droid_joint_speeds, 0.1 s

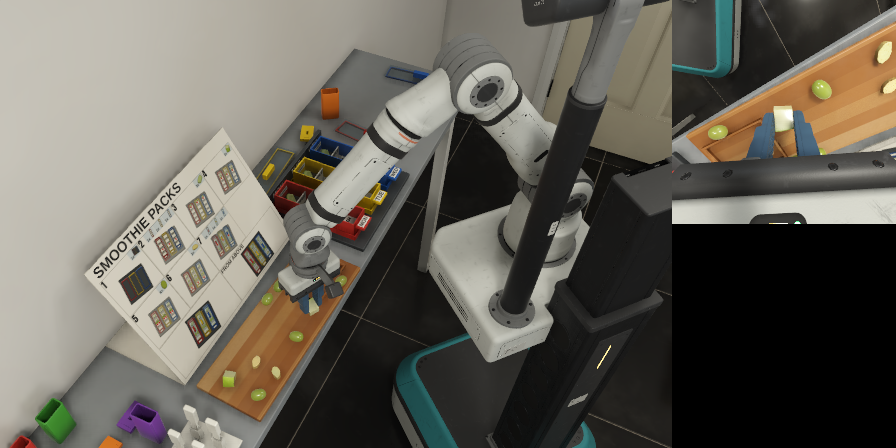R joints -87 31 108 0 41 -108, 84 511 921, 0 0 -100, -26 97 0, 20. Torso joints 505. Base. Camera -616 748 2003, 61 -25 -75, -38 -92 0

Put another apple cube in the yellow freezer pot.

[0.22, -0.22, 0.12, 0.00, 0.09, 0.62, 0.83, 0.000, 0.000, 0.000, 0.00]
